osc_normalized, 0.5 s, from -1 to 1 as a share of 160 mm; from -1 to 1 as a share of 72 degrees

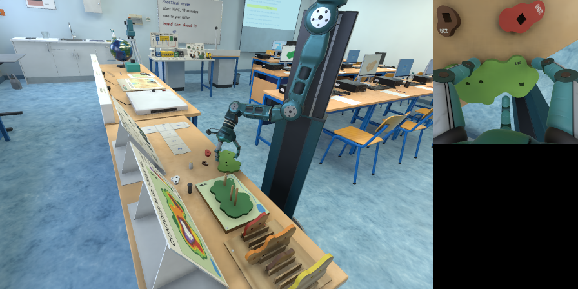R 172 -284 824, -1 0 -100, -99 10 1, 104, tips 0 -59 152, 52 30 152, -53 31 153. Base. Camera 1022 147 1407, -76 -43 -49, -53 85 7

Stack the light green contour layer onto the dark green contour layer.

[-0.001, 0.000, -0.050, 0.000, 0.000, 0.000, -0.06, 0.000, 0.033, 0.000, -0.046, -0.026, -0.001, 0.044, -0.024, 0.000, 0.000, 0.000, 0.000]
